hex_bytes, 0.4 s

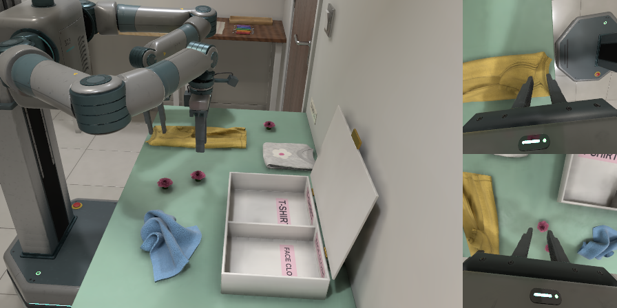R -65 600 995, 0 100 0, -5 0 -100, 39. L -234 693 1235, 11 99 0, -99 11 1, 36. Base. Camera 723, 2 54 84, 100 -4 0

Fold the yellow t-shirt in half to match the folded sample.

800800800800800800B1F801800854800800800B8D800800800
